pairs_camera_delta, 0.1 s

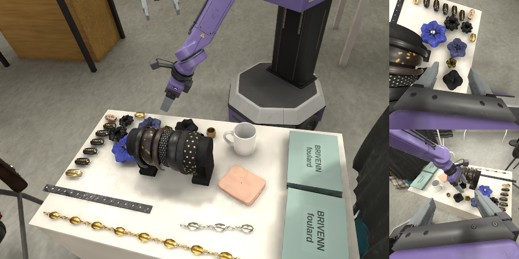R -109 -399 877, 24 96 -15, -97 23 -10, 94. L -93 -104 899, -39 54 74, 21 -74 64, 71. Camera 759, -12 -68 -73

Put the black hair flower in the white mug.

R: position x=+0 y=+0 z=+0 | L: position x=-6 y=+1 z=+1 rotation rx=-0.7 ry=+0.2 rz=-0.1
